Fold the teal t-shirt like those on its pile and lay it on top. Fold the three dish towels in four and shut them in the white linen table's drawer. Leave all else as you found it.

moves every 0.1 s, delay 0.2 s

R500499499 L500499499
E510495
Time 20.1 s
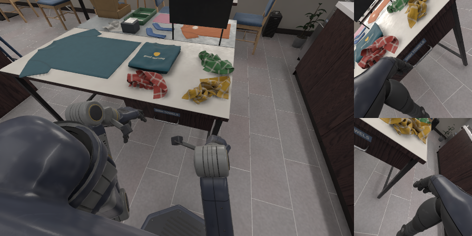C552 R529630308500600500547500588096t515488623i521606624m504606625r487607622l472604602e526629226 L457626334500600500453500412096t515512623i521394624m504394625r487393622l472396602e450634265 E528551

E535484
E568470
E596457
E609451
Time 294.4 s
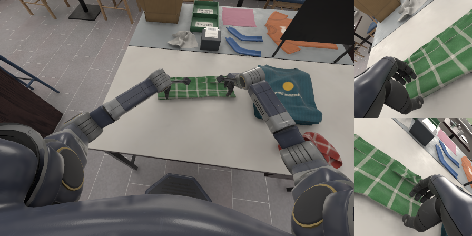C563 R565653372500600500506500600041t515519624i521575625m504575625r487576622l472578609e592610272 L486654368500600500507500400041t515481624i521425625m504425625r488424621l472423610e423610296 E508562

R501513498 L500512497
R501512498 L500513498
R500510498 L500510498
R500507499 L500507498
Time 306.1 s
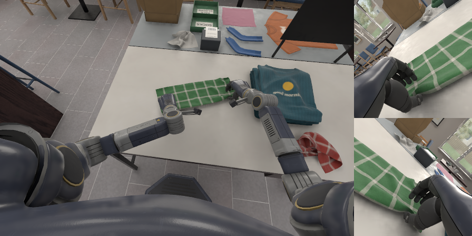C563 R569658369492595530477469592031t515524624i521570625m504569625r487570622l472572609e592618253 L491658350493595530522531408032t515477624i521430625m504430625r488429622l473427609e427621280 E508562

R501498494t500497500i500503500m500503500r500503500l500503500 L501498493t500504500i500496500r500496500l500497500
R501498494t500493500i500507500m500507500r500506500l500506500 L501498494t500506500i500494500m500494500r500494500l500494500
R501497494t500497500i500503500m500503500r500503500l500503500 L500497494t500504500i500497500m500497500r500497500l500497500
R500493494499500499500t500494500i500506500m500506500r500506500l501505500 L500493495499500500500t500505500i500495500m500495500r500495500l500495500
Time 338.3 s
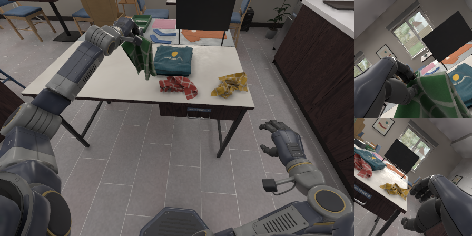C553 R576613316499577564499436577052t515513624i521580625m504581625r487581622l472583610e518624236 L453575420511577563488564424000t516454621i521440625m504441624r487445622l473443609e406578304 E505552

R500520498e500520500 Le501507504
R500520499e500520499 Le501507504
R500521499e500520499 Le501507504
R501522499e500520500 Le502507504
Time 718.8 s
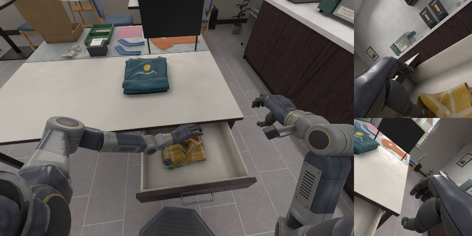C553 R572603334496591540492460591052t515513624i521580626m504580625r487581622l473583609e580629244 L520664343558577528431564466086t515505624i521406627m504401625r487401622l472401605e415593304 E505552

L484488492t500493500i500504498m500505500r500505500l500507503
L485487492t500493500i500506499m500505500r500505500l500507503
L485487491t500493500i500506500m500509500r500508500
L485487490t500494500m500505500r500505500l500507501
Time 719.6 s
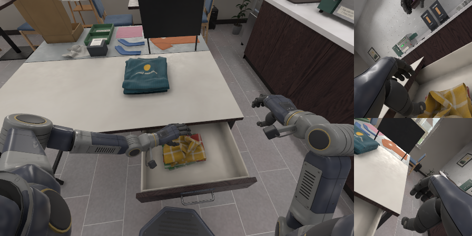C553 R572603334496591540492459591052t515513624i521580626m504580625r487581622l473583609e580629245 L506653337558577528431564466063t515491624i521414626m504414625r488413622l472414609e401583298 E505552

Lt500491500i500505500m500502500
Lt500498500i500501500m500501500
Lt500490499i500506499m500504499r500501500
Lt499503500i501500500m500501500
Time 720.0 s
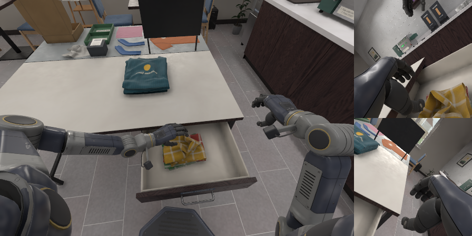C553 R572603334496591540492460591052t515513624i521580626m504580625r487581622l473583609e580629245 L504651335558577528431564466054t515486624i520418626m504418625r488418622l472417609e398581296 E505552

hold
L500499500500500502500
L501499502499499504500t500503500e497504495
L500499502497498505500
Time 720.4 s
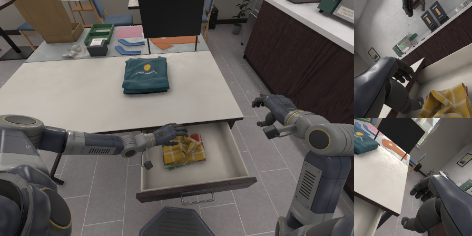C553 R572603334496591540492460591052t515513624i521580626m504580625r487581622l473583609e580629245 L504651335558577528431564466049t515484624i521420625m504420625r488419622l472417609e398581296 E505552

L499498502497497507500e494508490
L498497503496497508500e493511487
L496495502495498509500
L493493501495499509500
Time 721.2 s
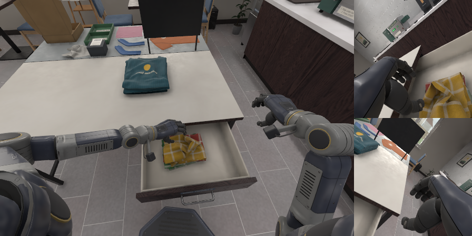C553 R572602334496591540492460591052t515513624i521580626m504580625r487581622l473583609e580629245 L500649337538590520421543457052t515487624i521420626m504420625r488419622l472417609e393588286 E505552

L483487493495502509500e497511485
L482488493496502508500e498510486
L483489492497502507500e499508488
L486491493497502506500e499506491
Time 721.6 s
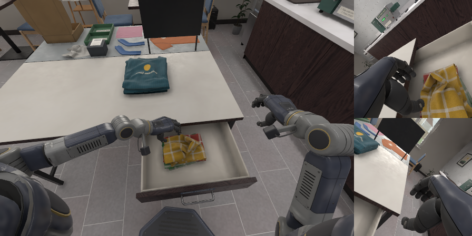C553 R572603334496591540492460591052t515513624i521580626m504580625r487581622l473583609e580629245 L493644335525596513415528456052t515487624i521420626m504420625r488419622l472417609e391594278 E505552

L489493494498502504500e500504495
L493496496499501503500e500503497
L497498498
hold
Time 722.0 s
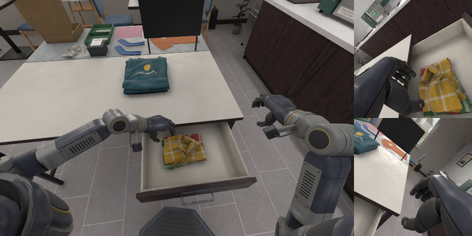C553 R572602334496591540492460591052t515513624i521580626m504580625r487581622l473583609e580629245 L486640332517598508411519457052t515487624i521420626m504420625r488419622l472417609e390597274 E505552

hold
L501501500499497500500t500499500i500501500m500501500r500501500
L503502501499493500500m499500500r500502500l500502500
L505504502500489500500t501494500i500503500m500502500
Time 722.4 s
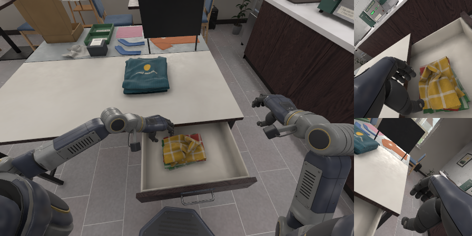C553 R572602334496591540492460591052t515513624i521580626m504580625r487581622l473583609e580629245 L485639332515598508411517458052t515487624i521420626m504420625r488419622l472417609e390597273 E505552

L506505503500486501500t500497500m500503500r500503500l500502500
L505506503500485501500t500494500i500503500m500502500r500502500l500502500
L505507503500485500500t500499500m500503500r500503500l500503500
L505507503500485500500t500495500i500504500
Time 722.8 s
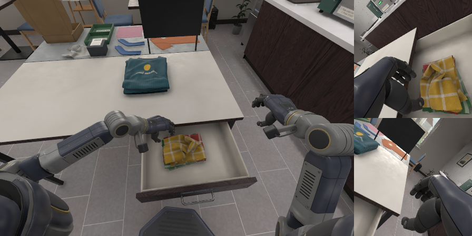C553 R572602334496591540492460591052t515513624i521580626m504580625r487581622l473583609e581629245 L487641333514599509419516444046t515483624i521422626m504421625r488421622l472419609e393601272 E505552

L505508503500485501500t500499500i500502500m500503500r500502500l500502500
L505509503500485501500t500495500i500503500m500501500
L505509504500485501500t500500501m500502500r500502500l500502500
L505510504500485501500t500496500i500504500r500502500
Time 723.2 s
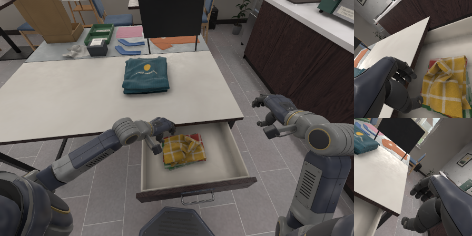C553 R572602334496591540492460591052t515513624i521580626m504580625r487581622l473583609e581629245 L489645335511599511434516427039t515479624i521426626m504424625r488424622l472422609e400611269 E505552

L505511503500485501500t500501500i500501500m500503500r500503500l500503500
L505511503500485500500
L505511503499485500500e523513495
L504512503499485501500e523511498
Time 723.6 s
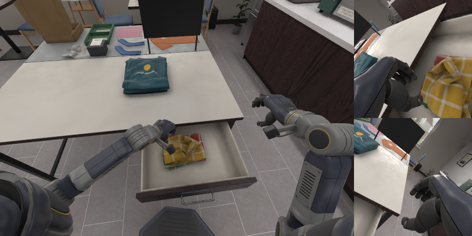C553 R572602334496591540492460591052t515513624i521580626m504580625r487581622l473583609e580629245 L491649337508599512450514415035t515477625i521428626m504426625r488426622l472424609e411621265 E505552

L505513504499485501500t500499500i500501500
L505514504498485500500t500499500
L504515504498485500500
L504516503498486501500
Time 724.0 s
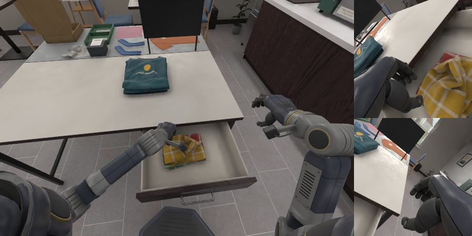C553 R572603334496591540492460591052t515513624i521580626m504580625r487581622l473583609e580629245 L493655339504599512474512404036t515479624i521428626m504428625r488428622l472426609e421627263 E505552

L504517503498486501500t500499500i500501500r500501500
L503518503499485500500i499500500m500501500
L502518502499485500500
L502519501499489500500
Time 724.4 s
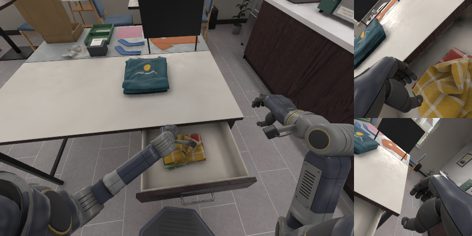C553 R572603334496591540492460591052t515513624i521580626m504580625r487581622l473583609e580629245 L495663341501600509496509400034t515478624i521429626m504428625r488428622l472426609e430629264 E505552

L501520501499494500500
L500522500i501500500
L500522500500499500500e500500500
L500518499
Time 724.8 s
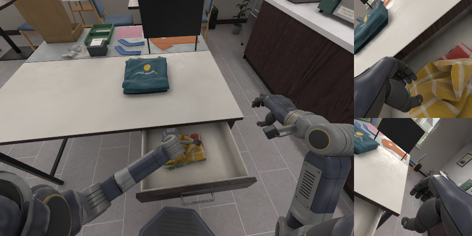C553 R572603334496591540492460591052t515513624i521580626m504580625r487581622l473583609e580629245 L496671341499600507512507401033t515477624i520429625m504429625r488429622l472426609e434630267 E505552

L500513499
L500507499
hold
hold
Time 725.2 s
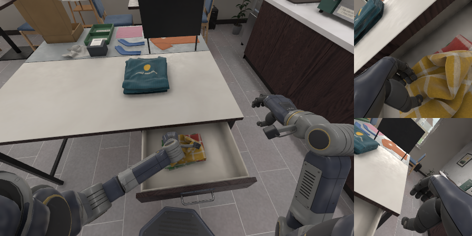C553 R572603334496591540492460591052t515513624i521580626m504580625r487581622l473583609e580629245 L496679342499600506513506401033t515477624i521429626m504429625r488429622l472426609e435630266 E505552

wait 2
Lt500496500i500502500m500501500r500506500l500507500
L499499500t501488498i499506499m500503500
L499499501t501481495i499511498m500505499
Lt502480494i499512497m500507498r500504500l501504500
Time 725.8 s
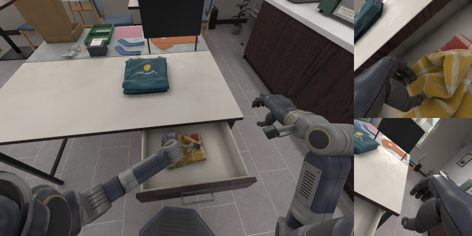C553 R572603334496591540492460591052t515513624i521580626m504580625r487581622l473583609e580629245 L496680342499600506513507401031t515475624i521430625m504430625r488432622l472429609e435630266 E505552

L500499501t501486495m500506498r500504500l501504500
Li500506499m500505499r500504500l500504500
L499500500t500496499r500503500l500503500
L499500500t500495499i500505499m500503500r500503500l500503500
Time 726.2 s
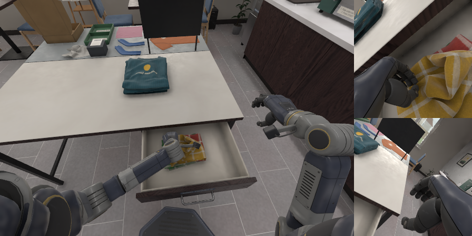C553 R572603334496591540492460591052t515513624i521580626m504580625r487581622l473583609e580629245 L496680342499600507513507401002t517456619i520441623m504437623r488437622l473435609e435630267 E505552

Li500506498m500503500
L500499501t500493498i500507498m500504500r500503500l500503500
Li500508498
L499499500m500503499r500503500l500502500
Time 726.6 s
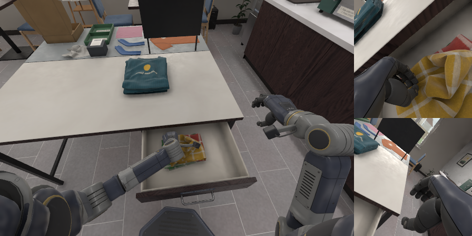C553 R572603334496591540492460591052t515513624i521580626m504580625r487581622l473583609e580629245 L496680343499600506513507401000t517455620i520441624m504440624r488440622l472439609e435630267 E505552

L499499500t500492497i500509497m500503499l500502500
Lt500491497i500510497m500504499r500502500l500502500
hold
Lr500502500l500501500
Lt500490496i499511496m500504499l500502500
Lr500502500
Lt500489496
hold
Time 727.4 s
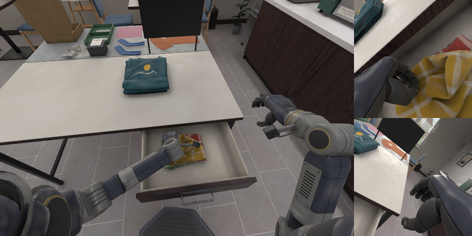C553 R572603334496591540492460591052t515513624i521580626m504580625r487581622l473583609e580629245 L496680343499600506513507401000t517455621i521442625m504442624r488445622l472443609e435629268 E505552

Lm501504498l500501500
Lt500489495i499512496r500501500
hold
L500497499502500500500
L500493498503500500500
L499490497504500501500m500505498
L499488497506500501500i500512496
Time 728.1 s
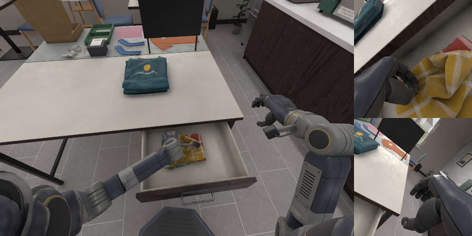C553 R572603334496591540492460591052t515513624i521580626m504580625r487581622l473583609e580629245 L496680343499600507513507401000t517455621i521442625m504443624r488447622l472445609e435630267 E505552

L500487498506500501500t501488495
L500487497506500501500l500501500
L500487497506500501500r500501500e499501493
L499487497506500501500t500487495i499512496e498501494
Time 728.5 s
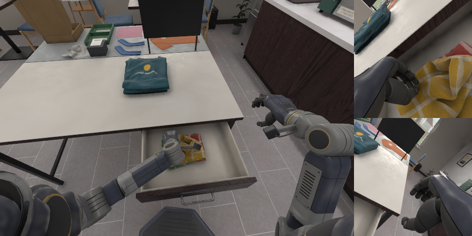C553 R572603334496591540492459591052t515513624i521580626m504580625r487581622l473583609e580629245 L496675343498599515513515402000t517456621i521442626m504444624r488447622l472445609e435631264 E505552

L499487497506500500500
L500487497506500500500i499513495
L500487497506500501500m500505498r500501500l500501500
L500487497506500501500
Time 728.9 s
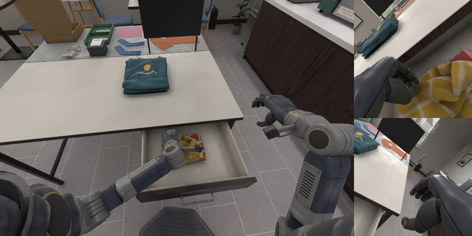C553 R572603334496591540492460591052t515513624i521580626m504580625r487581622l473583609e580629245 L496669342497597524513524404000t517455622i521442626m504443624r488448622l472446609e435631260 E505552

L499490498505500501500t500486494
L499492498504500500500
hold
hold
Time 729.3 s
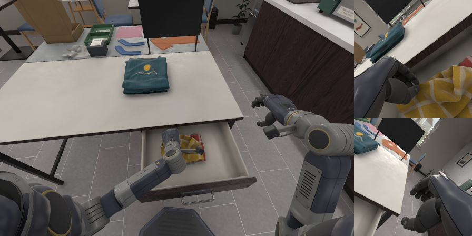C553 R572603334496591540492460591052t515513624i521580626m504580625r487581622l473583609e580629245 L496664342495594532512533406000t517456622i522443626m504444625r488449622l472447609e435632257 E505552

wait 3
L499500499
hold
hold
L498500502501500500500
L498501505503500501500
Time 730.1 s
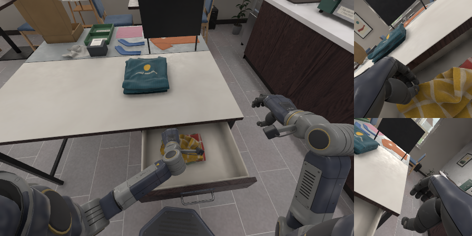C553 R572603334496591540492460591052t515513624i521580626m504580625r487581622l473583609e580629245 L496663342496594534512534407000t517456622i522443626m504444625r488449622l472447609e435632256 E505552

L497502508505500501500
L498503509507500500500
L498504508507500501500
L498504507507500501500
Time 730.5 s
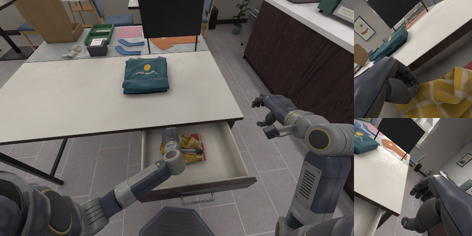C553 R572603334496591540492460591052t515513624i521580626m504580625r487581622l473583609e580629245 L495663345495592539512539409000t517456622i522443626m504444625r488449622l472447609e435632256 E505552

L498505505506500500500
L498507503506500500500
L498508502
L499509501
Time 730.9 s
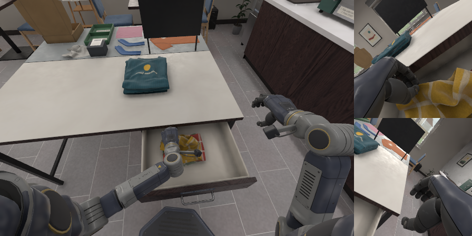C553 R572603334496591540492460591052t515513624i521580626m504580625r487581622l473583609e580629245 L494666348494588548512548413000t517456622i522443626m504444625r488449622l472447609e434632257 E505552

L499510501
L499511501
L499511500
L499510499499500500500e499499504
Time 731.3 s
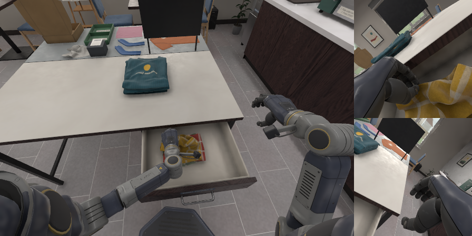C553 R572603334496591540492460591052t515513624i521580626m504580625r487581622l473583609e580629245 L494670349494587550512550414000t517456622i522443626m504444625r488449622l472447609e434632257 E505552

L499509496497500500500
L500508493496500500500
L500507490495500499500
L500506490495500499500
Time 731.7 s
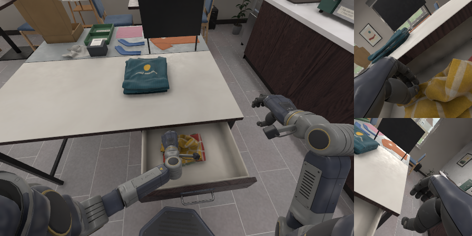C553 R572603334496591540492460591052t515513624i521580626m504580625r487581622l473583609e580629245 L494674349494588548512548413000t517456622i522443626m504444624r488449622l472447609e434632258 E505552

L500505491494500499500
L500504493494500499500
L500503495494500499500
L499503496494500500500
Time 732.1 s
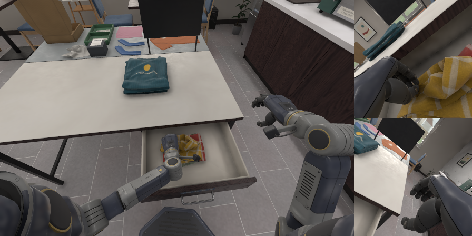C553 R572603334496591540492459591052t515513624i521580626m504580625r487581622l473583609e580629245 L494678344495592539512540409000t517456622i522443626m504444624r488449622l472447609e435632256 E505552

L499503496493500500500
L500502497493500499500
L500501498493500499500
L500500498494500499500
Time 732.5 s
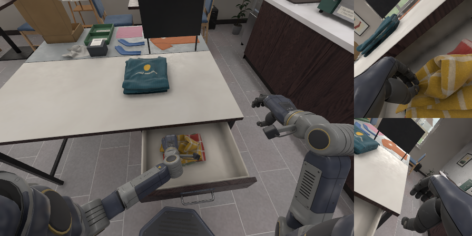C553 R572603334496591540492460591052t515513624i521580626m504580625r487581622l473583609e580629245 L494680343496595530513530406000t517456622i522443626m504444625r488449622l472447609e435632255 E505552

L500500499495500499500
L500500499496500499500
hold
hold
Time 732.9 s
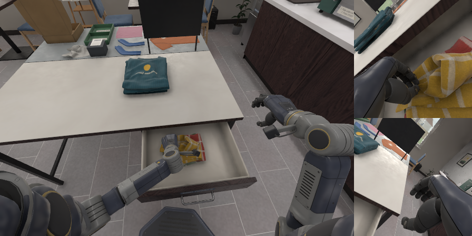C553 R572603334496591540492460591052t515513624i521580626m504580625r487581622l473583609e580629245 L495680342497598522513522403000t517456622i522443626m504444625r488449622l472447609e435632258 E505552

hold
Lt501487494
L499500499499500500500t500494497i499508497m500502499r500497500l500497500
L499500499498500500500t499505501i499501499m500498500r500493500l500494500
Lt498511502i500497500m500496501r500492499l500492500
L499499499499500500500t498514502i500493500m500493500r500492500l501493500
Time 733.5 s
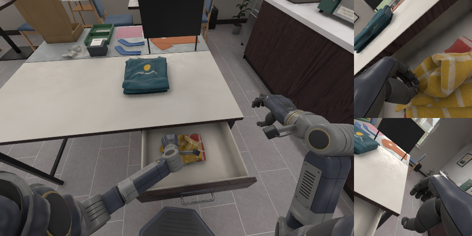C553 R572603334496591540492459591052t515513624i521580626m504580625r487581622l473583609e580629245 L495680342497598520513520403000t517456622i521443626m504444625r488448622l472446609e435632259 E505552

L499499500498500500500t499510502i500494501m500496501r500494500l501494500
Lt500508500i500493500m500494500r500492500l500492500
L500500499499500499500t500503500i500496500m500497500r500495500l500494500
L500500499498500499500t500505500i500494500m500494500r500494500l500493500
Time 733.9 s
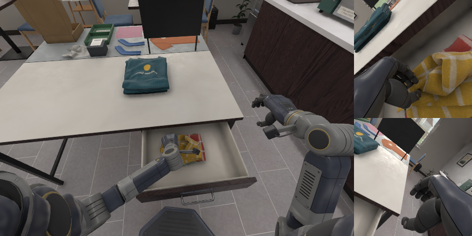C553 R572603334496591540492460591052t515513624i521580626m504580625r487581622l473583609e580629245 L495680342497598517513518402016t515469624i521438625m504438625r488439622l473437609e435631260 E505552

L499499499t500503500i500497500m500497500l500497500
L499499499499500500500t500506500i500494500m500494500r500494500l500494500
L499499499499500500500i500496500
hold
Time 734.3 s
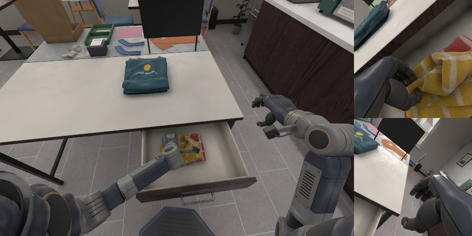C553 R572603334496591540492460591052t515513624i521580626m504580625r487581622l473583609e580629245 L495680342498599515513515402026t515473624i521432625m504432625r488432621l473430609e435631261 E505552

hold
hold
hold
L500495498
L500490497t500502500i500499500m500499500
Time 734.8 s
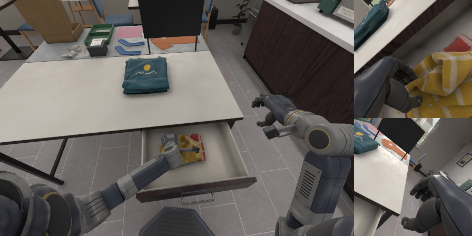C553 R572603334496591540492460591052t515513624i521580626m504580625r487581622l473583609e580629245 L495680341498599514513514402034t515477624i521428625m504428625r488427622l472425609e435631261 E505552

L500485496501500500500
L500481495502500500500r500499500l500499500
L500480495502500500500e498500498
L500480495502500501500m500499500r500499500
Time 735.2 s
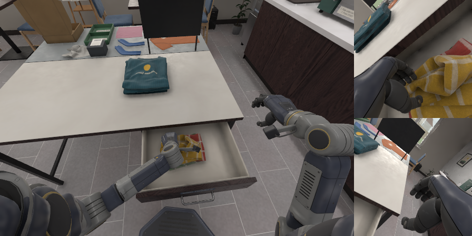C553 R572603334496591540492460591052t515513624i521580626m504580625r487581622l473583609e580629245 L495675340498599515513515402037t515479624i521427625m504427625r488427622l472425609e435631260 E505552

L500479495502500501500
L500479494502500500500t500501500i500499500r500499500l500499500
L500480494
L500480495502500500500
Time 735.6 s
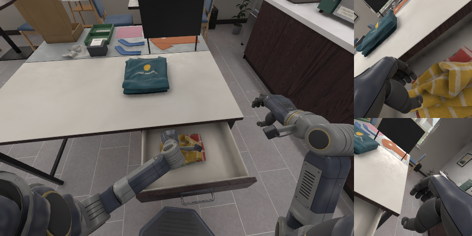C553 R572603334496591540492460591052t515513624i521580626m504580625r487581622l473583609e580629245 L495666339497598518513518403037t515479624i521427625m504426625r488426622l472424609e435632259 E505552

L499483496
L499488497e498499505
hold
hold
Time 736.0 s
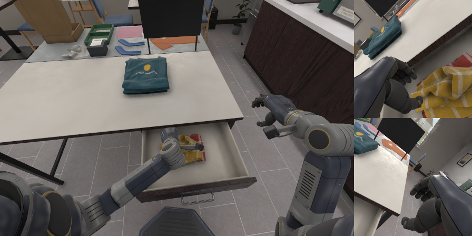C553 R572603334496591540492460591052t515513624i521580626m504580625r487581622l473583609e580629245 L495658337498598520513520403039t514480624i521426625m504426625r488426622l472424609e435632258 E505552

hold
hold
L498502500
L496506501499500500500
L494510502497500500500
